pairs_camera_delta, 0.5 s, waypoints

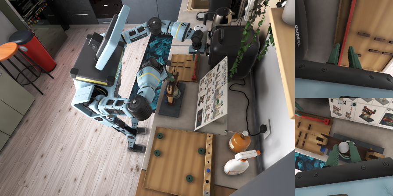R 159 -132 1202, 69 30 65, 23 77 -60, 27. L 380 -304 1439, 16 58 80, -95 -11 27, 24. Base. Camera 2028, -17 -56 -81

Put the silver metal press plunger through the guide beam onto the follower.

R: position x=+3 y=+11 z=+15 grip=-26 | L: position x=+0 y=+0 z=+0
